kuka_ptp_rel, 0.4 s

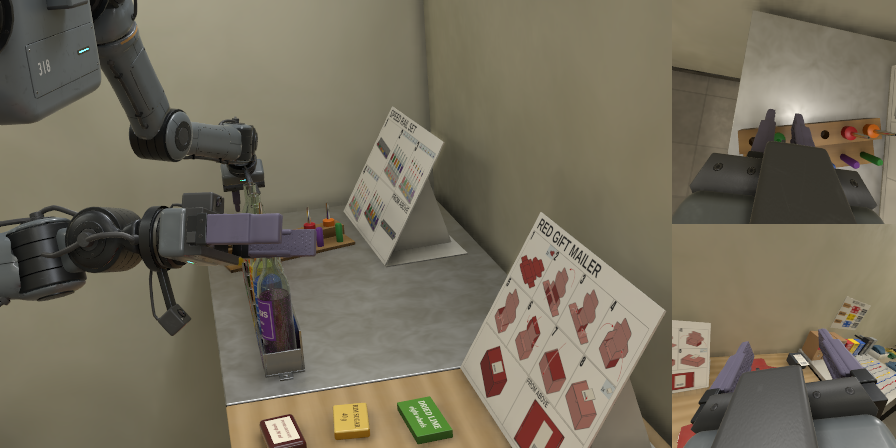R joints -33 29 2 134 22 -15 -8, 459 -365 464, 99 -13 3, -13 -87 47, 94. L joints 3 24 74 55 20 -50 14, 83 851 117, -16 49 -85, 95 30 -1, 26. Torso joints 633. Base. Camera 671 -1277 788, -16 93 -32, 99 14 -9

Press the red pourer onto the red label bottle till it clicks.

R: PTP_REL {A1 -0.33, A2 0.00, A3 0.07, A4 0.12, A5 0.04, A6 0.10, A7 0.00}
L: PTP_REL {A1 -0.15, A2 -0.05, A3 0.15, A4 0.07, A5 -0.09, A6 0.00, A7 -0.05}
SET_base({forward 98.2, left 32.7, turn_left -0.09})
